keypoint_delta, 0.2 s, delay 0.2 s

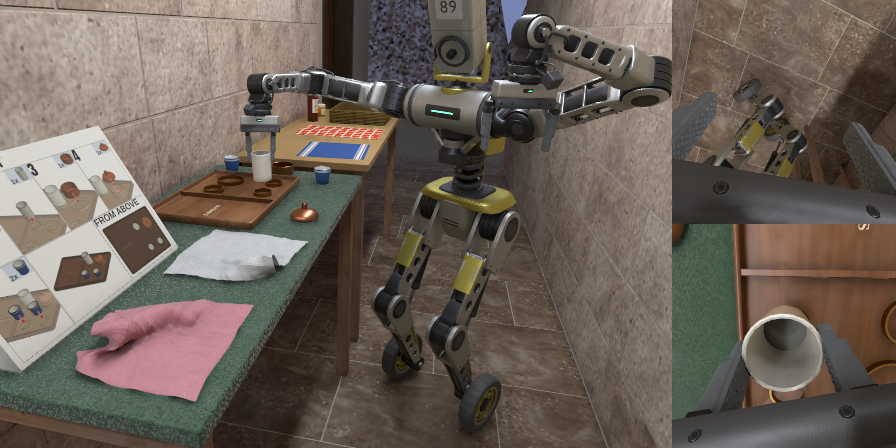R -218 352 1371, 0 98 -20, -100 0 -1, 56. L 362 207 934, 0 100 0, -100 0 5, 110. Base. Camera 480, 1 38 92, 100 -1 0

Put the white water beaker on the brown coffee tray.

R464495505451500471491500544 L500500500 B500500500
